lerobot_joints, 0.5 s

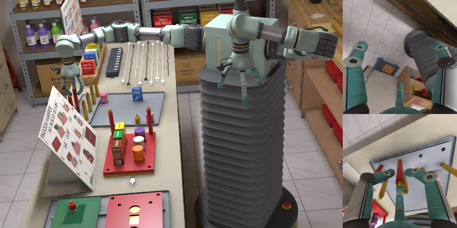R joints 99 85 -97 61 -127 112 -39, 348 -721 130, 0 0 -100, -93 37 0, 27, tips 0 -22 146, 19 11 146, -19 10 146. L joints 116 37 -85 107 -111 130 -63, 422 161 329, 0 0 -100, 0 -100 0, 142, tips 0 82 147, 71 -41 147, -71 -41 147. Torso joints 368. Base. Camera 1888 768 1124, -74 -46 -49, -49 87 -8
{"right_j1.pos": 99.0, "right_j2.pos": 84.8, "right_j3.pos": -97.0, "right_j4.pos": 60.8, "right_j5.pos": -126.9, "right_j6.pos": 112.2, "right_j7.pos": -38.8, "right_grip.pos": 19, "right_thumb_x.pos": 0.0, "right_thumb_y.pos": -21.5, "right_thumb_z.pos": 146.2, "right_index_x.pos": 18.9, "right_index_y.pos": 10.8, "right_index_z.pos": 146.4, "right_middle_x.pos": -19.2, "right_middle_y.pos": 10.5, "right_middle_z.pos": 146.0, "left_j1.pos": 115.8, "left_j2.pos": 37.0, "left_j3.pos": -84.7, "left_j4.pos": 106.8, "left_j5.pos": -110.5, "left_j6.pos": 129.7, "left_j7.pos": -63.0, "left_grip.pos": 100, "left_thumb_x.pos": 0.0, "left_thumb_y.pos": 82.0, "left_thumb_z.pos": 146.6, "left_index_x.pos": 71.1, "left_index_y.pos": -41.0, "left_index_z.pos": 146.5, "left_middle_x.pos": -71.1, "left_middle_y.pos": -41.0, "left_middle_z.pos": 146.5, "t1.pos": 368.4, "forward.pos": 0.0, "left.pos": 0.0, "turn_left.pos": 0.0}

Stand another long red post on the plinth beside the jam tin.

{"right_j1.pos": 97.6, "right_j2.pos": 85.1, "right_j3.pos": -97.1, "right_j4.pos": 61.2, "right_j5.pos": -125.2, "right_j6.pos": 109.9, "right_j7.pos": -37.6, "right_grip.pos": 16, "right_thumb_x.pos": 0.0, "right_thumb_y.pos": -17.5, "right_thumb_z.pos": 146.2, "right_index_x.pos": 14.9, "right_index_y.pos": 8.8, "right_index_z.pos": 146.4, "right_middle_x.pos": -16.2, "right_middle_y.pos": 9.5, "right_middle_z.pos": 146.0, "left_j1.pos": 115.8, "left_j2.pos": 37.1, "left_j3.pos": -84.7, "left_j4.pos": 106.8, "left_j5.pos": -110.5, "left_j6.pos": 129.7, "left_j7.pos": -63.0, "left_grip.pos": 100, "left_thumb_x.pos": 0.0, "left_thumb_y.pos": 82.0, "left_thumb_z.pos": 146.6, "left_index_x.pos": 71.1, "left_index_y.pos": -41.0, "left_index_z.pos": 146.5, "left_middle_x.pos": -71.1, "left_middle_y.pos": -41.0, "left_middle_z.pos": 146.5, "t1.pos": 368.4, "forward.pos": -0.1, "left.pos": 0.0, "turn_left.pos": 0.0}
